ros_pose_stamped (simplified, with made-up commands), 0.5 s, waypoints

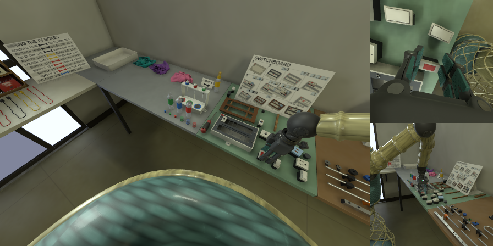R 487 -270 52, 0 1 -100, -97 25 0, 43. Base. Camera 123 22 602, 60 20 -77, 31 -95 0
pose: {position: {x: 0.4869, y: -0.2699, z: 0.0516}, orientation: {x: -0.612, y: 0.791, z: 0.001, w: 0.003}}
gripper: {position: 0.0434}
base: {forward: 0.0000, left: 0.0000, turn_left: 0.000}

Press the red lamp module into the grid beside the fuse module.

pose: {position: {x: 0.5301, y: -0.2204, z: 0.0964}, orientation: {x: -0.612, y: 0.791, z: -0.002, w: -0.002}}
gripper: {position: 0.0337}
base: {forward: 0.0001, left: 0.0000, turn_left: 0.000}
